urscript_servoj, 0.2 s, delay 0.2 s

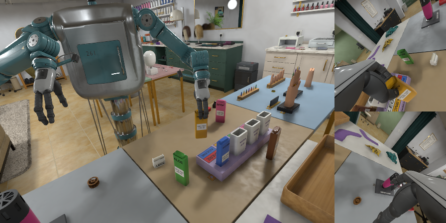R joints 62 30 -66 117 33 -97 70, 462 -97 1100, 0 0 -100, 100 0 0, 96, tips 15 -12 123, 21 106 124, 4 106 125. L joints -5 45 7 111 44 -65 4, 413 398 983, 0 0 -100, -99 11 0, 19, tips 15 -29 124, 20 -63 125, 4 -63 125. Torso joints 450. Base. Camera 1006 220 1316, -89 7 -45, 12 99 -10
servoj([1.0823, 0.5282, -1.1583, 2.0444, 0.5752, -1.6934, 1.2256]) # right
rq_move(0) # right
set_thumb([0.015, -0.012, 0.123]) # right
set_index([0.021, 0.106, 0.124]) # right
set_middle([0.004, 0.106, 0.125]) # right
servoj([-0.0875, 0.7825, 0.1176, 1.9448, 0.7660, -1.1415, 0.0767]) # left
rq_move(206) # left
set_thumb([0.015, -0.029, 0.124]) # left
set_index([0.020, -0.063, 0.125]) # left
set_middle([0.004, -0.063, 0.125]) # left
set_torso([0.450])
set_base([0.000, 0.000, 0.0000])

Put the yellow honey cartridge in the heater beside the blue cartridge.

servoj([1.0813, 0.5283, -1.1590, 2.0440, 0.5742, -1.6924, 1.2257]) # right
servoj([0.0941, 0.7906, 0.1516, 1.8961, 0.6551, -1.3354, 0.2978]) # left
rq_move(245) # left
set_thumb([0.016, -0.046, 0.119]) # left
set_index([0.020, -0.053, 0.122]) # left
set_middle([0.004, -0.056, 0.123]) # left
set_base([0.000, 0.000, 0.0001])
